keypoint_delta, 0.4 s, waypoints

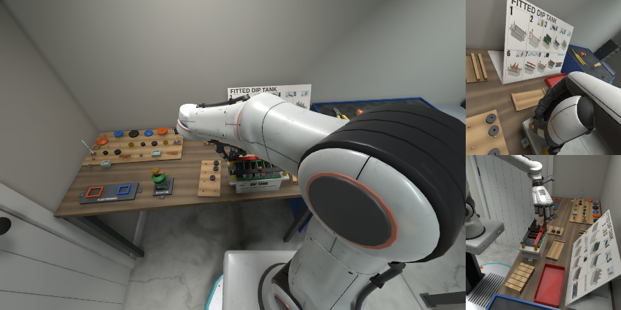R -10 559 491, 1 100 1, 77 -1 64, 13, tips 27 50 176, 33 82 177, 8 87 178, -14 61 79, -32 59 72. Base. Camera 710, 0 75 66, 100 0 0

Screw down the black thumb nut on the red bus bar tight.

R501500498495501495505501503t493496500i501503500m500502500r500500500l501500500 B500500500
